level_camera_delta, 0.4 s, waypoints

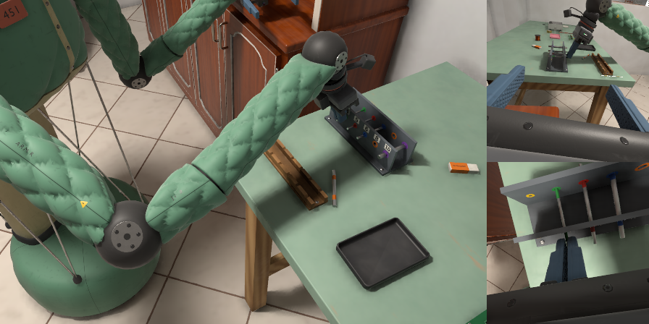R 231 668 759, 33 92 18, 48 0 -88, 3. L 91 575 1102, 41 7 -91, -91 12 -40, 110. Camera 1526, 0 74 67, 100 0 0

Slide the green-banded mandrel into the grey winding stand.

R504500502500500500513 L500500500500500500500
